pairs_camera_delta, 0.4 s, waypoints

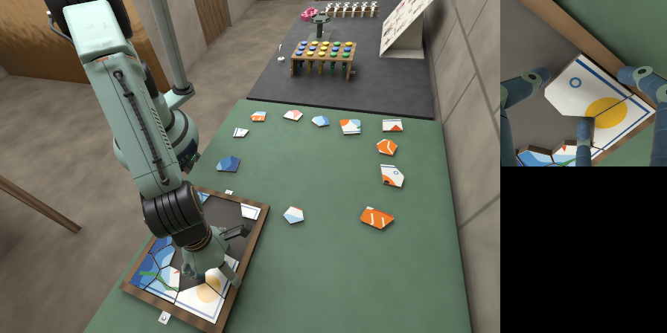R -70 236 551, 19 67 72, -22 74 -63, 83, tips 0 -48 146, 42 25 147, -44 25 147. Base. Camera 596, -14 -64 -76

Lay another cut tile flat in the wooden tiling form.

position x=+70 y=-29 z=-16 rotation rx=-3.0 ry=+3.5 rz=+0.7 grip=-24 thumb thumb_x=+0 thumb_y=+11 thumb_z=+0 index index_x=-10 index_y=-6 index_z=+0 middle middle_x=+11 middle_y=-6 middle_z=+0 | base forward=+0 left=+0 turn_left=+0.0
